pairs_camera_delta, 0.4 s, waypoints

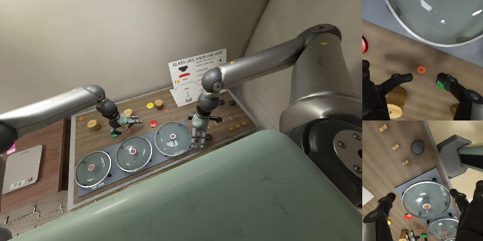R 78 45 641, -9 50 86, -2 86 -50, 116, tips 0 -68 145, 23 103 129, 0 66 147, -23 103 129. L -344 56 751, -1 51 86, -77 54 -33, 48, tips 0 40 139, 23 -102 129, 0 -26 131, -23 -103 129. Base. Camera 731, 0 -51 -86

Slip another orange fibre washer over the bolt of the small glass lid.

R: position x=+0 y=+0 z=+0 rotation rx=+0.0 ry=+0.1 rz=+0.0 grip=+1 thumb thumb_x=+0 thumb_y=+0 thumb_z=+0 index index_x=+0 index_y=+0 index_z=+0 middle middle_x=+0 middle_y=+0 middle_z=+0 ring ring_x=+0 ring_y=+1 ring_z=-1 | L: position x=-2 y=+1 z=+24 rotation rx=+0.4 ry=-1.5 rz=-2.6 grip=-16 thumb thumb_x=+0 thumb_y=-13 thumb_z=-10 index index_x=+0 index_y=+1 index_z=+1 middle middle_x=+0 middle_y=+3 middle_z=-1 ring ring_x=+0 ring_y=+1 ring_z=+1 | base forward=+0 left=+0 turn_left=+0.0
